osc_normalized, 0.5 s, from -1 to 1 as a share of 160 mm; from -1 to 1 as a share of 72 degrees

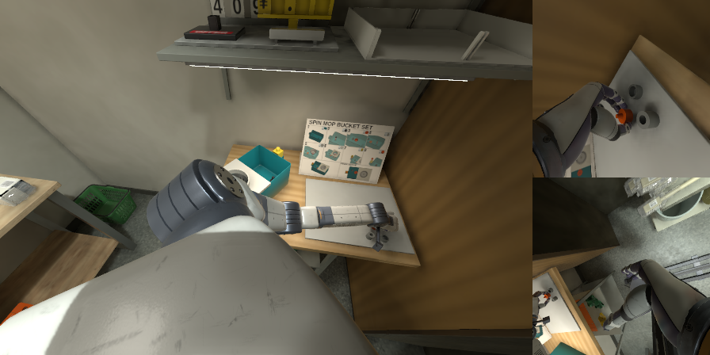R 304 -328 214, 33 86 -40, 19 -47 -86, 96, tips 15 -12 123, 21 106 124, 4 106 125, -13 107 122, -28 104 102. L 676 149 29, 24 33 -91, -80 60 0, 26, tips 15 -25 124, 23 -66 125, 6 -66 125, -10 -40 66, -22 -39 60. Base. Head 62 49. Camera 86 69 753, 31 58 -76, 88 -47 0

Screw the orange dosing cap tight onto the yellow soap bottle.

[0.000, 0.000, 0.000, 0.000, 0.000, 0.000, -1.00, 0.000, 0.000, 0.000, 0.000, 0.000, 0.000, 0.000, 0.000, 0.000, 0.000, 0.000, 0.000, 0.000, 0.000, 0.000, -0.051, 0.129, 0.264, -0.003, -0.005, 0.053, 0.82, 0.005, -0.050, -0.014, 0.001, 0.014, -0.007, 0.000, 0.015, -0.006, 0.000, 0.000, -0.019, 0.005, 0.000, -0.019, 0.000, 0.000, 0.000, 0.000, 0.000]
